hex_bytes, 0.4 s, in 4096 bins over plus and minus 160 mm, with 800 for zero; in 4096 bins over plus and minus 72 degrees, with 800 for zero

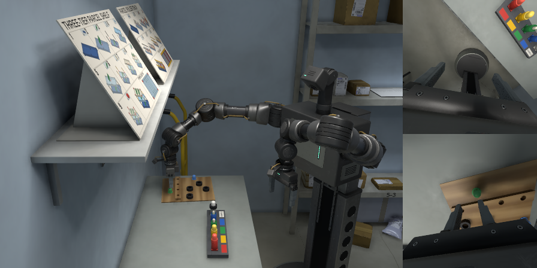R -172 987 1726, 1 100 -1, -6 1 100, 37. L 316 774 1250, 0 100 0, -50 0 87, 110. Base. Camera 1060, 0 37 93, 100 1 0

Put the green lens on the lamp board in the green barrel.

8538B1884800800800A9E800800800800800800000800800800
